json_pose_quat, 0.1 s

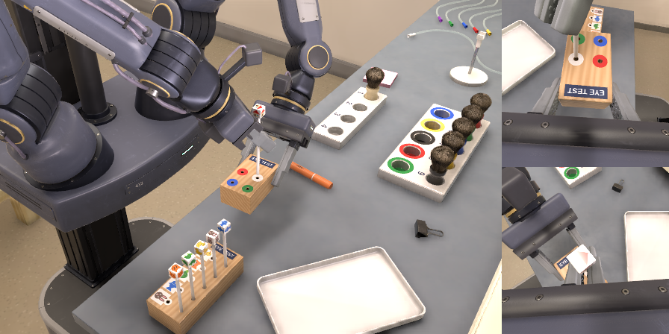R 421 -5 212, 32 56 -76, 87 -50 0, 4. L 397 16 121, 6 -75 -66, -100 -9 1, 60. Camera 786 -548 695, -45 63 -63, 81 59 0
{"right": {"position": [0.421, -0.005, 0.212], "rotation": [0.175, -0.813, -0.470, -0.298], "gripper": 0.004}, "left": {"position": [0.397, 0.016, 0.121], "rotation": [0.281, 0.672, -0.615, 0.303], "gripper": 0.060}}

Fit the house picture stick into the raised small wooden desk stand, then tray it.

{"right": {"position": [0.421, -0.005, 0.213], "rotation": [0.173, -0.813, -0.470, -0.297], "gripper": 0.000}, "left": {"rotation": [0.282, 0.671, -0.615, 0.303], "gripper": 0.050}}
